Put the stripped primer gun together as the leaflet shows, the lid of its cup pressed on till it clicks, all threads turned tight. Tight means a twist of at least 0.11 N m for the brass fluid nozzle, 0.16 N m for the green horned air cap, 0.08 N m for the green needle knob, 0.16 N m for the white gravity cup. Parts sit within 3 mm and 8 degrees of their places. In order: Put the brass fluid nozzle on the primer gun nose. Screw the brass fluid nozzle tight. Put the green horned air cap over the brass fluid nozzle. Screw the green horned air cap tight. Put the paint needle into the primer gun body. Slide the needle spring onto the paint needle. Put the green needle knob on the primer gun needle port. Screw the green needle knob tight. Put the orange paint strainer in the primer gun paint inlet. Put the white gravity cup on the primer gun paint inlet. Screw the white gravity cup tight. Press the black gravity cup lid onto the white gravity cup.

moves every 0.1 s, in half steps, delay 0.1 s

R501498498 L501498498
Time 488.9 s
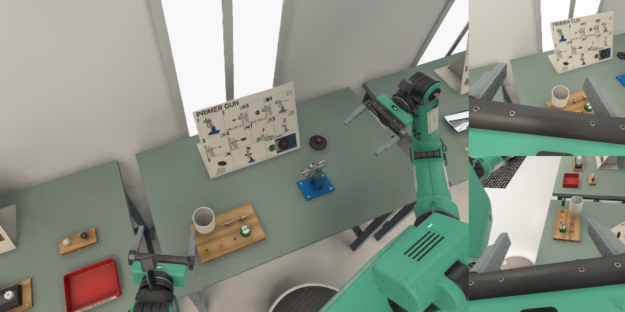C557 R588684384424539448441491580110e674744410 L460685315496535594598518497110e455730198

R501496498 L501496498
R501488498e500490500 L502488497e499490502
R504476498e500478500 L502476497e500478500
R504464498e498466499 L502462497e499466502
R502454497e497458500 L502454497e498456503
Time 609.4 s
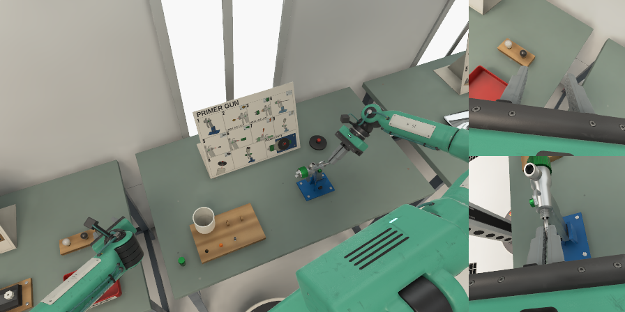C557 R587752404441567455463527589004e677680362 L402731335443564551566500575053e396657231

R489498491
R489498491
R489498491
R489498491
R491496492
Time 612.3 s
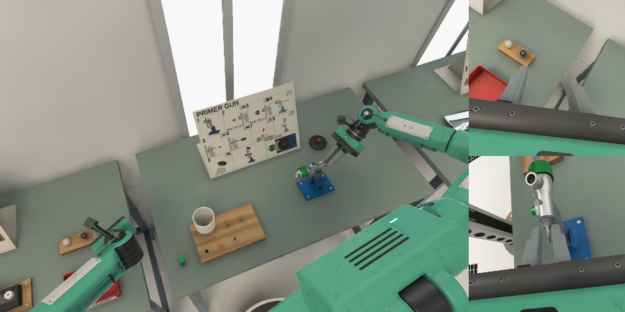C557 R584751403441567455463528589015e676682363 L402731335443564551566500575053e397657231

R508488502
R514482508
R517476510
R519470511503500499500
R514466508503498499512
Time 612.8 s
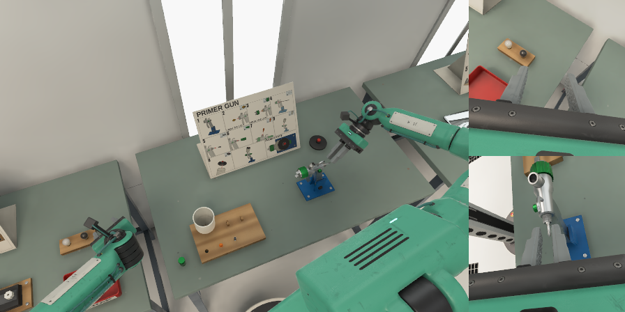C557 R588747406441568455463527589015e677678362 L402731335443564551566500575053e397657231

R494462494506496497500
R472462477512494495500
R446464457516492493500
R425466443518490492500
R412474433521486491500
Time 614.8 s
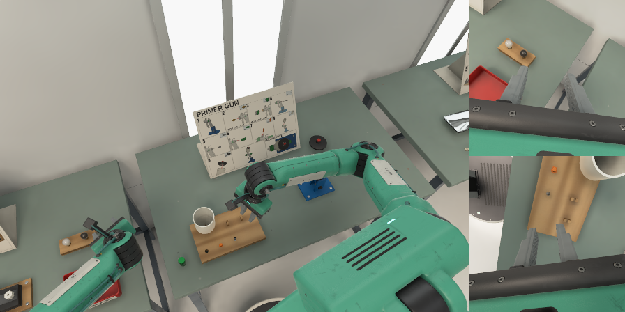C557 R507755350490599492424497565027e600718384 L401731335443564551566500575053e397657231

R465598473512484486500
R469582478510486490500
R479560484507490492500
R488538489505494496500
R497516494
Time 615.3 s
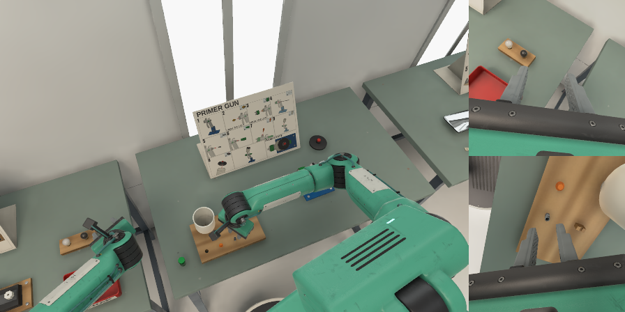C557 R500775344500600500417500556027e587724379 L401731335443564551566500575053e397657231

R502504497
R503498499500500500500
hold
hold
R502504501
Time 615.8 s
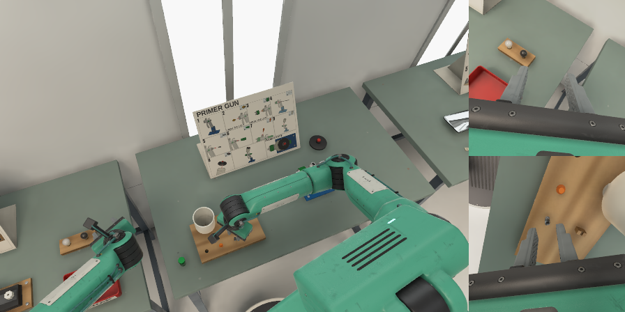C557 R500776344500600500417500556027e587724379 L401731335443564551566500575053e397657231

R502512501
R504524500
R504532500
R505536503
R503534502
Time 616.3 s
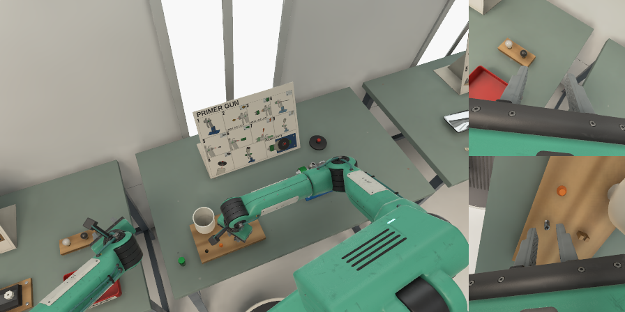C557 R500783344500600500417500556027e588726378 L401731335443564551566500575053e397657231

R503526502
R503516499
hold
R503500499
R503500499500500500494
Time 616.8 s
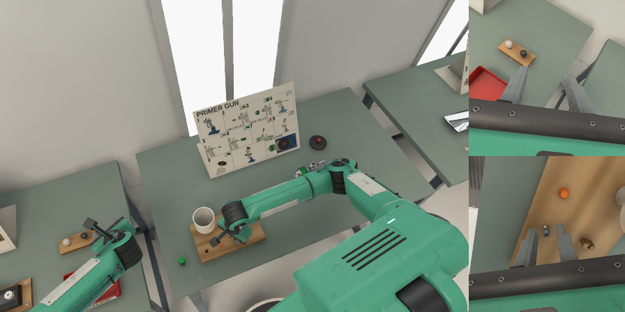C557 R500787345500600500417500556027e588727377 L401731335443564551566500575053e397657231

hold
R503498499500500500494
hold
R503498499499500502495
hold
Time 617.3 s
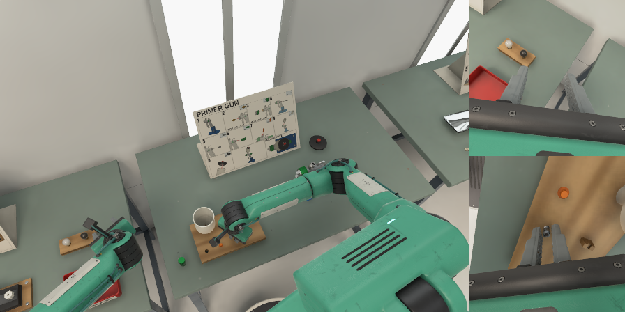C557 R500787345500600500417500556009e588727377 L401731335443564551566500575053e397657231

R503498499500500500497
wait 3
R503498499500500500497
hold
R503500502
hold
R504498500
hold
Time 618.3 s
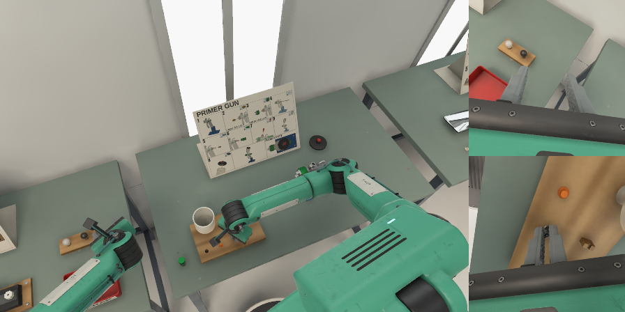C557 R500787345500600500417500556008e588727377 L401731335443564551566500575053e397657231

hold
R503494502
R503486502
R505472503499502502500
R507458504500504504500
R513440505498510508500e522490510
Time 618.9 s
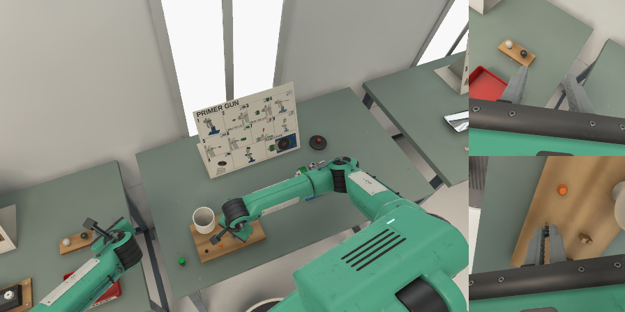C557 R501782345499600500418499557008e590725378 L401731335443564551566500575053e396657231

R518422508495516513500e536488514
R526404515490522517500e555482518
R533392519487528523500
R536388521483532525500
R538386522481532526500
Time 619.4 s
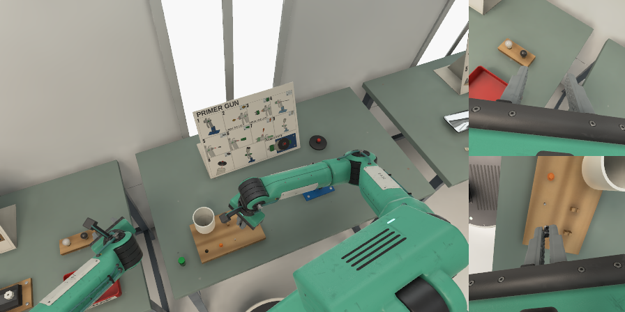C557 R507756350481598492433493574008e605720383 L401731335443564551566500575053e396657231

R538386522479532525500
R542390524479532525500
R550404529476532525500
R562424536473532523500
R577448547471530522500
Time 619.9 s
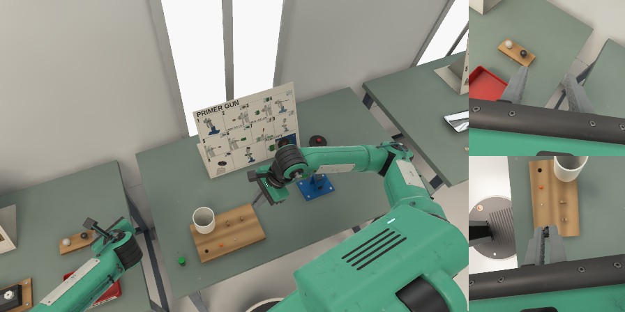C557 R519730357456588482459498591008e631712382 L401731335443564551566500575053e397657231

R588468555471528522500
R593484558469528521500
R597492560467526520500
R600494562466524519500
R599492561466524519500
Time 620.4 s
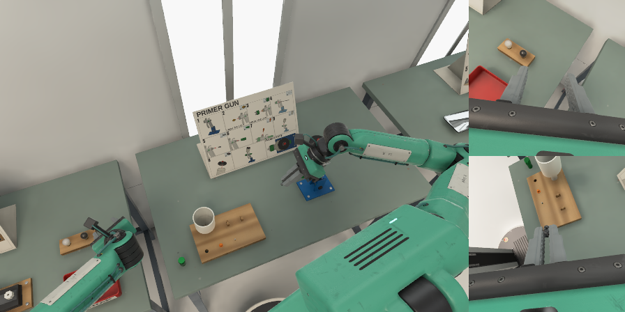C557 R544726373435570473482520596008e671690366 L402731335443564551566500575053e397657231

R597492560464522518500
R594494561462520517500
R594496561462520517500
R594498561462518517500
R591510559459516518500
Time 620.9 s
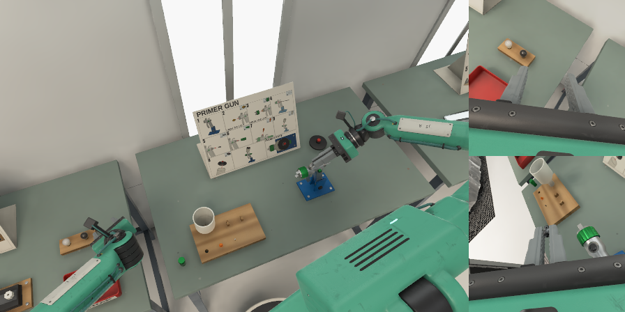C557 R570725391419548467495550586008e682657357 L401731335443564551566500575053e397657231

R583528552459514518500
R575552546457512519500
R566570538457510519500
R554580531458508517500
R545580526456506516500
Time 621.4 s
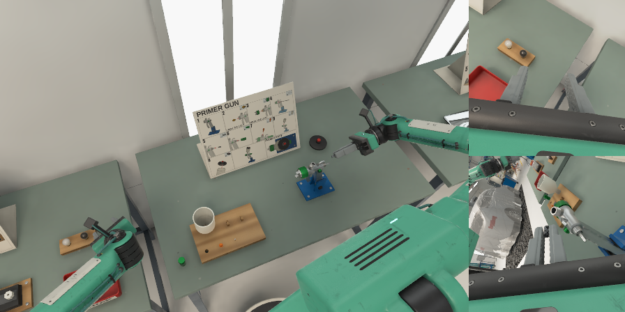C557 R590739404409521464493578563008e681674358 L402731335443564551566500575053e396657231

R531570518459504515500
R515550511465502512500
R499528502474500508500
R490512494483498506500
R491502492
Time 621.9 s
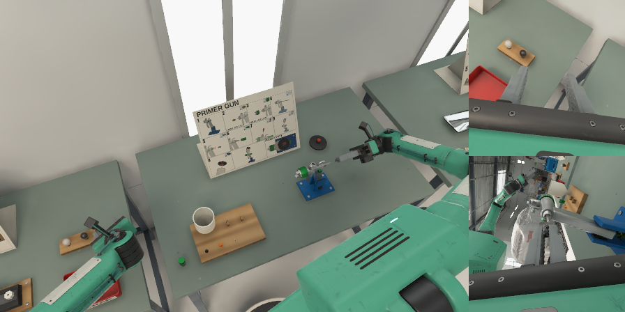C557 R594752407407501463485591539008e676695358 L402731335443564551566500575053e397657231

hold
hold
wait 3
R498498496
R496498495
hold
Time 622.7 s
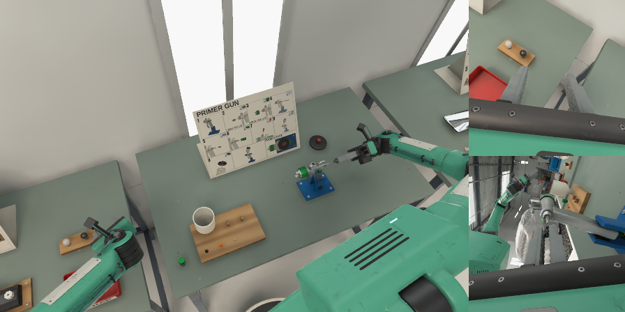C557 R593752406407500462485591538008e675696358 L402731335443564551566500575053e397657231

hold
hold
R498498496500502500500
R496498495
R493498496
R493498496
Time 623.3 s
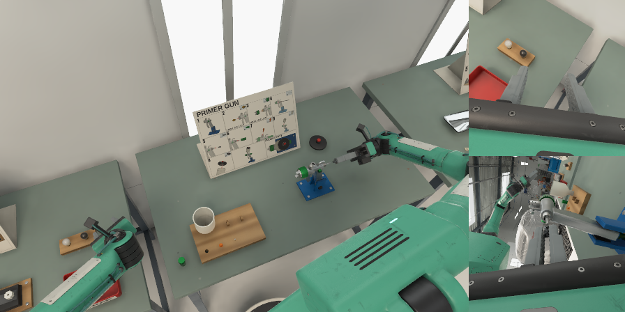C557 R593752406407500463485591538008e676696358 L402731335443564551566500575053e397657231

R491498495
R492498493
R491496492
R490496494
R490498494
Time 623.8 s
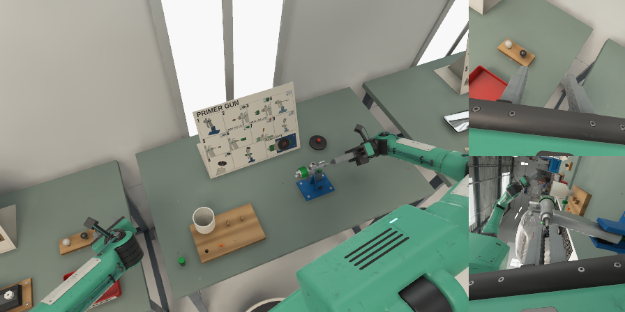C557 R590752405407500463485591538008e676696358 L402731335443564551566500575053e397657231

R488498493
R489498491
R491498492
R490498494
R488498493
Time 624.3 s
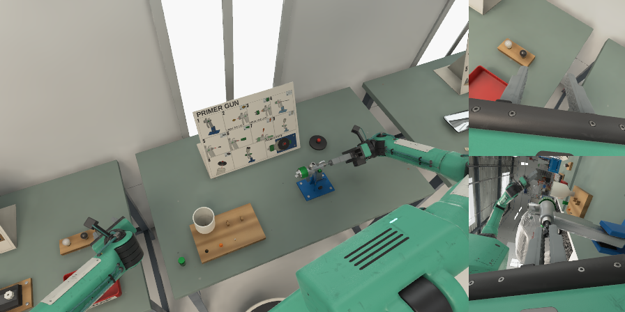C557 R587752404407500463485591538008e675697358 L402731335443564551566500575053e397657231

R488498493
R491498492
R499498497
hold
hold
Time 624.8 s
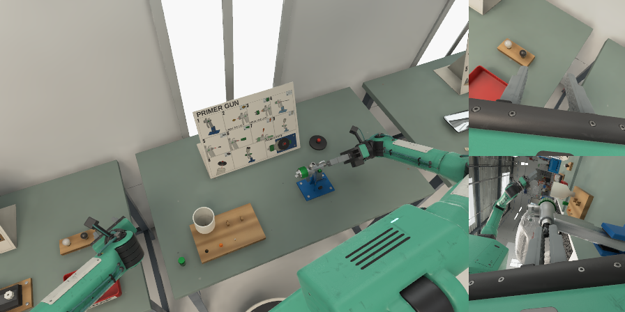C557 R586752404407500463485591538008e675697358 L402731335443564551566500575053e397657231

hold
hold
hold
R500496496500500500516
hold
hold
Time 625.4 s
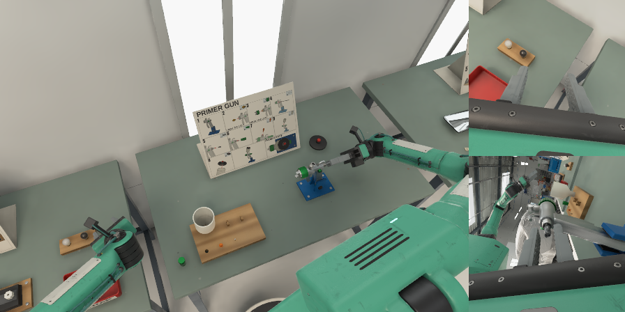C557 R586752403407500463485591538024e675697358 L402731335443564551566500575053e397657231

hold
hold
hold
hold
hold
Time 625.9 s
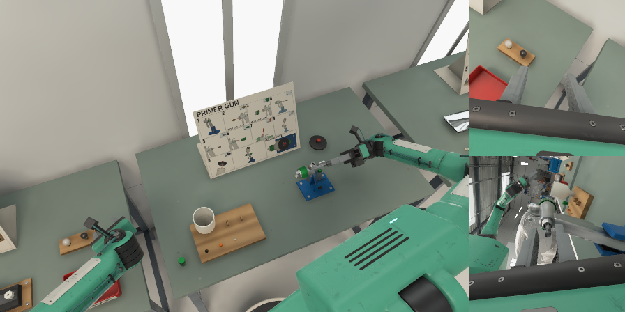C557 R586752403407500463485591538024e675697358 L402731335443564551566500575053e396657231

hold
hold
hold
hold
hold
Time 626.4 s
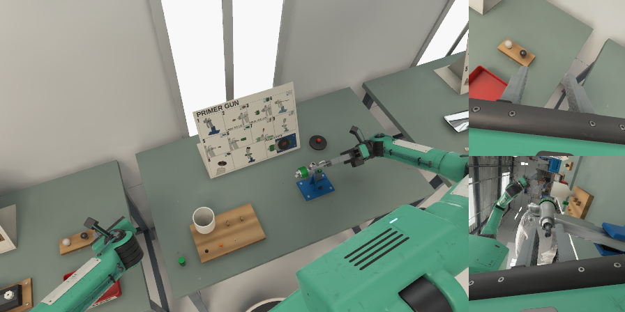C557 R586752403407500463485591538024e675697358 L402731335443564551566500575053e397657231

hold
hold
hold
hold
hold
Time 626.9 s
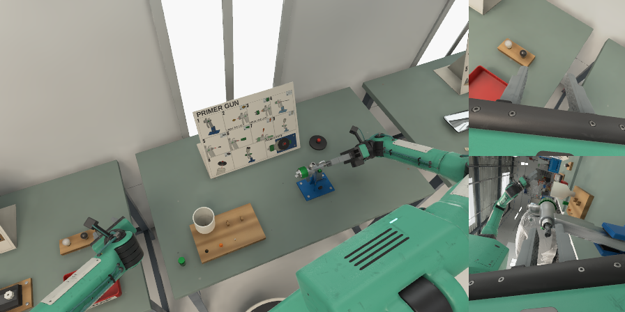C557 R586752403407500463485591538024e675697358 L402731335443564551566500575053e397657231

hold
R505498499 L501488498500508500500
R513498501 L505474499498518499500
R523496504 L507454500499532497500
R530496508 L509440501499544497500e506494425
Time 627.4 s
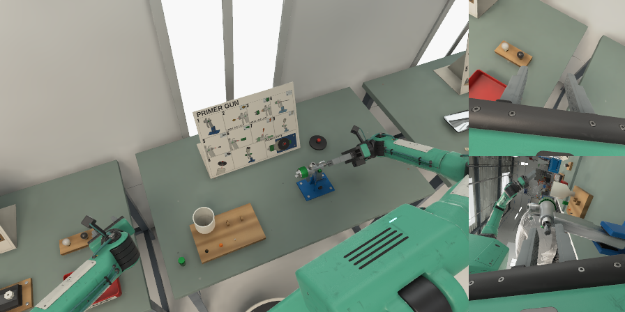C557 R589752404407500463485591538024e676696358 L402726335450565557575500566053e397655224

R537496512 L510434499498550499500e509498417
R540498514500500500521 L510436499500548500500e510492430
R544498516 L506446501504540500500e511488453
R546498517 L503464502504526500500
R540496514 L503482499502514501500
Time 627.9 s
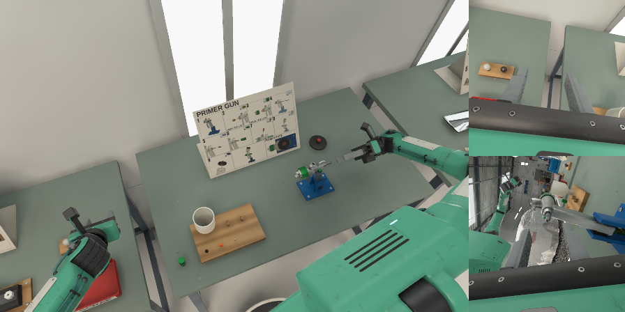C557 R600752409407500463485591538045e676695358 L404712336474564572594500534053e399653208

R530492508501500498500 L501494498
R510478499501500494500
R487464486504500489500
R458446469507500483500
R436436459508500479500
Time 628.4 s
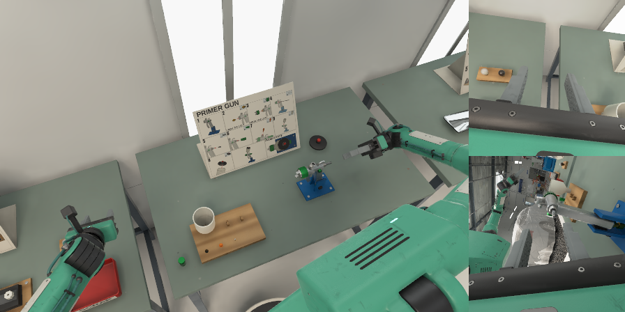C557 R599745407407508463492591540045e680684358 L405711336476564573595500531053e399653208

R423428453507500476500
R418428450507500476500
R414432448510500475500
R414440446510500475500
R410456444509502477500
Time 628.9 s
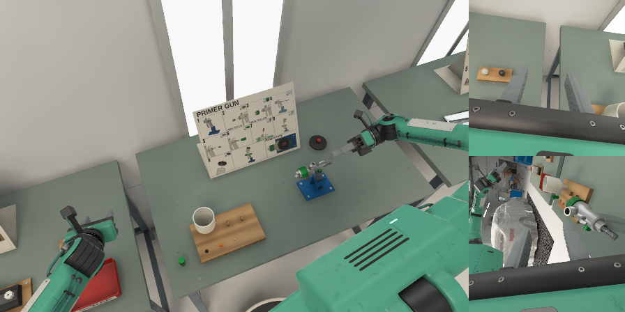C557 R578728395412531465512587547045e682661358 L404711336476564573595500532053e399653208

R405470441509502477500
R402486439508500474500
R400498438508500474500
R399502439509502477500e467628525
R396500440510504478500
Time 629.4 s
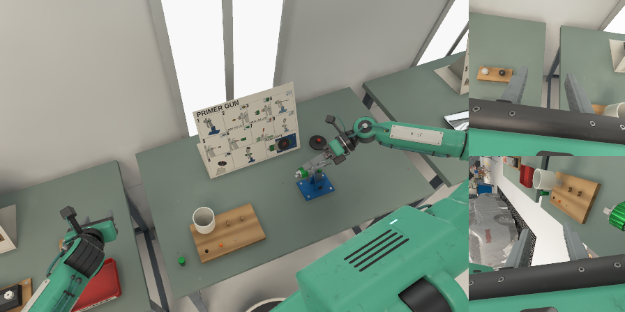C557 R551725379421553468531579553045e679679360 L404711336476564573595500532053e399653208

R394502439510504478500
R396504440510502475500
R398504441508502474500
R398504441510502475500
R397504438509504477500
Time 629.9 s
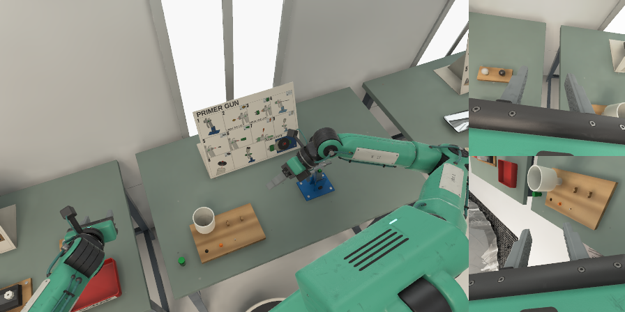C557 R522726364435571474548565559045e650706376 L404711336476564573595500532053e399653208

R399504439509504477500
R399502439507502476500
R399502439508502474500
R401504440510502475500
R402508439509502477500
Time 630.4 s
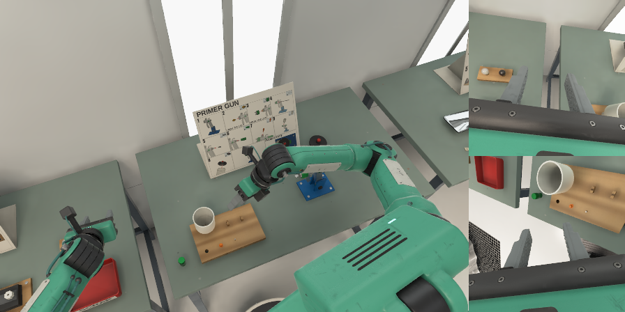C557 R494727348452586481562548562045e603715386 L404711336476564573595500532053e400653208

R410522444509500477500
R419538449509500477500
R428560456509502477500
R437578461509502477500
R444592465509502477500
